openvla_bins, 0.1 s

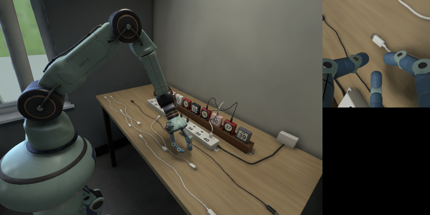R 117 185 704, 40 91 -15, -44 33 84, 25, tips 0 -21 146, 18 10 146, -18 10 147. Base. Camera 556, 3 -88 -48

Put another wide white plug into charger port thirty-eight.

131 143 123 128 125 126 30 128 128 128 128 128 128 128 128 128 128 128 128
